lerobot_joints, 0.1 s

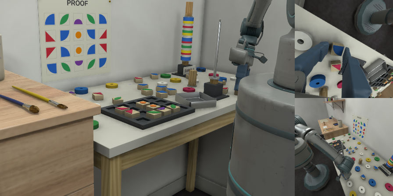R joints 60 73 52 8 70 -69, 387 -564 32, -2 29 -96, -9 95 29, 43. Torso joints 229. Base. Camera -76 704 348, 56 -78 -28, -80 -60 4
{"j1.pos": 60.4, "j2.pos": 73.1, "j3.pos": 52.0, "j4.pos": 7.6, "j5.pos": 70.5, "j6.pos": -69.0, "grip.pos": 47, "t1.pos": 228.7, "forward.pos": 0.0, "left.pos": 0.0, "turn_left.pos": 0.0}

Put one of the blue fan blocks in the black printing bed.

{"j1.pos": 60.3, "j2.pos": 73.1, "j3.pos": 52.2, "j4.pos": 7.6, "j5.pos": 70.1, "j6.pos": -69.1, "grip.pos": 47, "t1.pos": 228.7, "forward.pos": 0.0, "left.pos": 0.0, "turn_left.pos": 0.0}
